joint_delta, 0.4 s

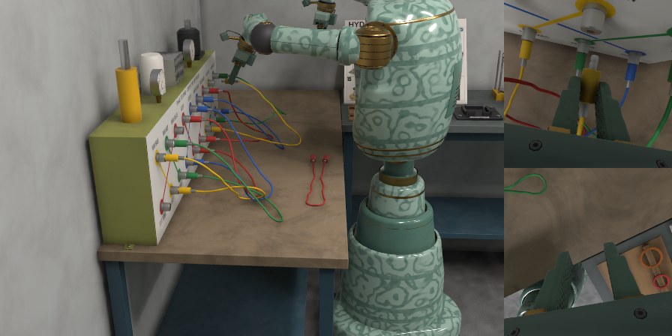R joints 99 78 -72 132 138 -122 96, 368 -328 1115, 17 0 -98, 0 -100 0, 34. L joints 99 3 -94 72 99 -102 117, 592 -6 1040, 42 11 -90, 25 -97 0, 16. Torso joints 347. Base. Camera -262 1918 1586, 35 -85 -39, -93 -37 -3

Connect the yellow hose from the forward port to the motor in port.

R500499500500500500501500 L497504502495497504489484 B500500500
